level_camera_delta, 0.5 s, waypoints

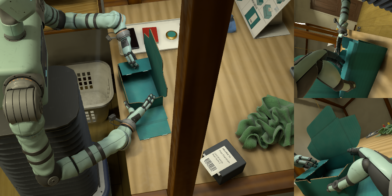R -65 1220 928, -19 19 96, 96 -19 23, 81, tips 14 -1 104, 20 111 92, 3 118 96. L -67 1207 1131, 51 83 -21, -5 27 96, 50, tips 13 -9 104, 18 -74 105, 4 -70 105. Base. Camera 2082, -1 79 61, 100 1 0

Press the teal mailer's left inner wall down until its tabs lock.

R501501500500500501500t499501500i500501498m495498501 L504518495496493502490t500497501i499503500m500507500 B500500500
